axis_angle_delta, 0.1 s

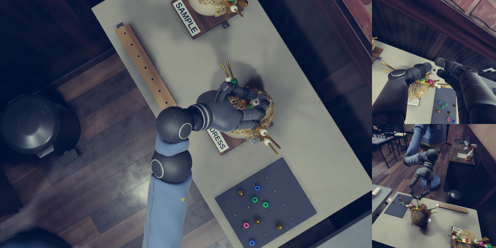R 737 -917 385, 27 -74 -62, -74 -57 35, 8, tips 0 -17 177, 15 10 175, -15 17 178. Base. Camera 575 -757 1520, 9 1 -100, -2 -100 -1

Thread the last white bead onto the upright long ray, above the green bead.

position: 0.0 0.0 -0.5; rotation: -0.60 -0.63 0.50 0.3; gripper: 0.0; thumb: 0.0 0.7 -0.2; index: 0.0 -0.1 0.0; middle: 0.0 -1.1 -0.4
base: 0.0 0.0 0.0
